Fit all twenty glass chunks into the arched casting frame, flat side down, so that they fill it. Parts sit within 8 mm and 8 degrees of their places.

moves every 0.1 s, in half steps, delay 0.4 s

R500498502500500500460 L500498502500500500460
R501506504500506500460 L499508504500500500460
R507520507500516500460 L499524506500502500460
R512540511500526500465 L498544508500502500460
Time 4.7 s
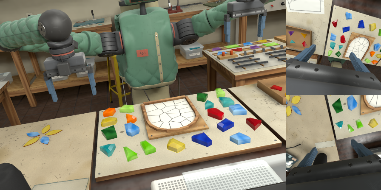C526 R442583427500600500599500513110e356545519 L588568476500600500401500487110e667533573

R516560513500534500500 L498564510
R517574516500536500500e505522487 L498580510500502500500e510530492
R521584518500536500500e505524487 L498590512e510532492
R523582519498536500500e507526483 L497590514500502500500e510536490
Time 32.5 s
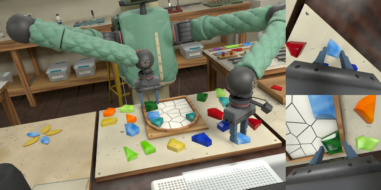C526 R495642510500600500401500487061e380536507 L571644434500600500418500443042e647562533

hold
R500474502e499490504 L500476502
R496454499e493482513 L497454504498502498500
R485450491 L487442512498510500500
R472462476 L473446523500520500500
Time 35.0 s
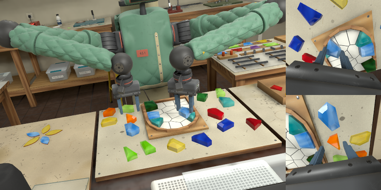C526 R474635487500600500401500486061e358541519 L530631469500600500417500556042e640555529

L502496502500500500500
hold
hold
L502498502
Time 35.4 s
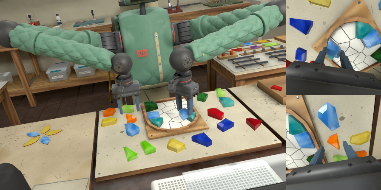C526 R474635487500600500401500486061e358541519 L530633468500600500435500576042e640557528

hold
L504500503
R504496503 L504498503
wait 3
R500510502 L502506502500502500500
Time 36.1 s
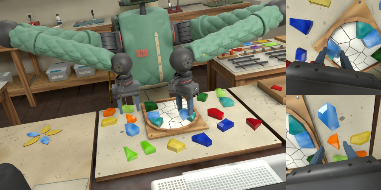C526 R474635487500600500401500486061e358541519 L531633469500600500435500576042e640558528

R500522502498500500500 L502516502
R502526502 L502524500500502502500
R502526502 L502524500e494518491
R502522502 L504522503e495514493
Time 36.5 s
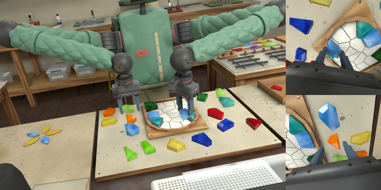C526 R474635488500600500401500486061e358541519 L531633469500600500435500576042e640558529

R502514502 L504516503
R502506502 L504510503500498500500
R502504502500500502460 L504504503500498500510
R500502502500500502460
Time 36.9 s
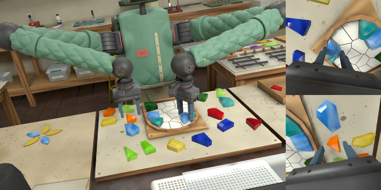C526 R474641487500600500401500486061e358544518 L531638468500600500436500577042e641560528

R500500502500500500460 L502500500
R502498502500500500460
R502498502500500500490
R502498502500500500490
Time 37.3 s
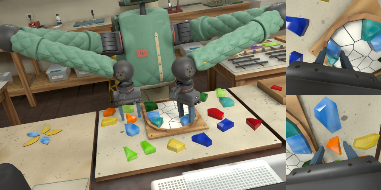C526 R474644488500600500401500486061e359545517 L531641469500600500435500576042e641561528

R502498502500500500490
hold
hold
hold
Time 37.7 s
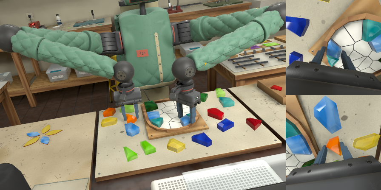C526 R474644488500600500401500486042e359545516 L531641468500600500435500576052e641562528

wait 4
R502476502e504494499 L502474502
R504454503500498498500e501484506 L504452503
R517442505500488498500e512480500 L518450500
R537448509500480500500e532482484 L538462495500500498514
R563456510500472502500e555480468 L565476490500498500500
R581464514500466500500e576482458 L586486487
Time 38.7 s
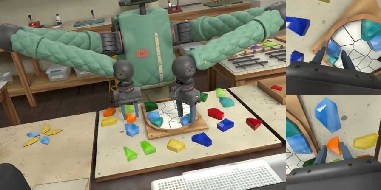C526 R474641487500600500401500486042e359544517 L532638468500600500435500576052e641561528

R594474519500464500500e585486452 L601492483500498500500
R600482520500464500500e594490447 L605490482
R600492520500466500500e598496448 L605492482500498500500
R598496519500466498500e600506450 L605496484
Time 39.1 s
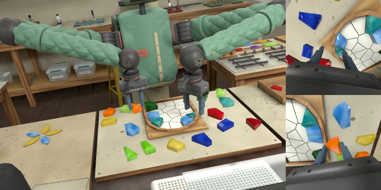C526 R483631489500600500405500470042e364538515 L542632467500600500435500576066e646558533

R590502520500466498500e590510455 L607500482498498498500
R575504515500468498500 L604502482498498498500
R555508511500474500500 L595504484
R535506507498478500500 L580506487500498500500e520518522
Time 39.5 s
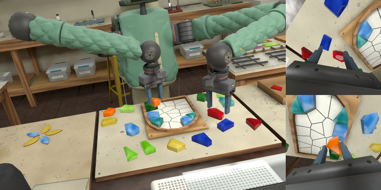C526 R505629493499600500416500445042e383534506 L564630462499600500434499575066e658560544

R515502505498462498500 L557506491e510508512
R501500504500442498500 L536506495e504510503
R496498501500432500500 L515508497e499514494
R498498502500432500500 L504512501
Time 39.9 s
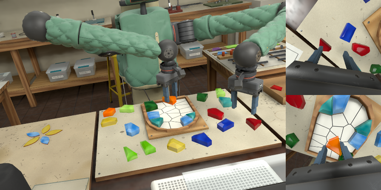C526 R520630495499600500430500429042e400535499 L586632458500600500433500574066e667564554

R500504502500452500500
R500510502500476500500 L498500502
R498504502500490500500 L498496502
hold
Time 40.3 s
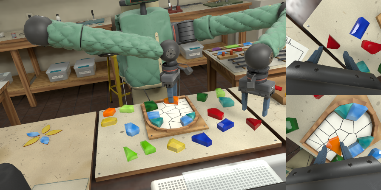C526 R521631496500600500467500406042e401539497 L593634457500600500433500574066e670565558

hold
hold
hold
R498498502
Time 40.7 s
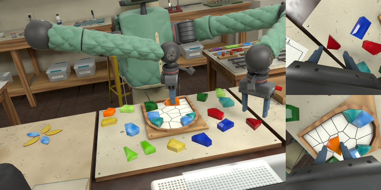C526 R522633496500600500484500401042e400542495 L594635457500600500433500574066e670565558

R496498501 L496496501
L494496501
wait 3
R498508502 L500508502
R498518502e505512493 L500520502500498498500
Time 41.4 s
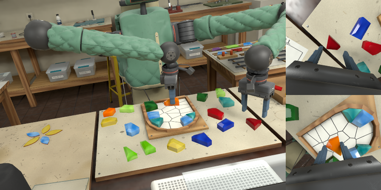C526 R521633496500600500484500401042e400543496 L593635457500600500433500574066e670565557

R498524502 L500528500
R500524502 L500526502
R500524502 L500520502
R498516502 L498512502
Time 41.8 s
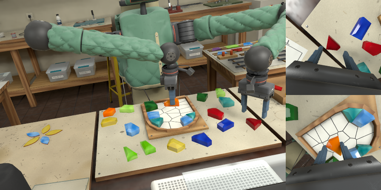C526 R521634496500600500484500401042e400543495 L593637457500600500433500574066e670566557

R497508504 L498506502
R498504502498500500510 L497504504500500500460
R498502502 L498502502500500500460
L498500502500500500460
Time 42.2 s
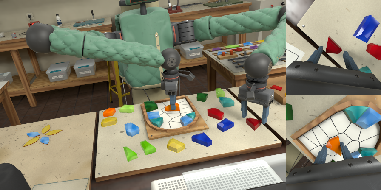C526 R521640496500600500484500401042e401545494 L593643457500600500432500573066e669568557

L498498502500500500490
L498498502500500500490
R500498502 L498498502500500500490
hold
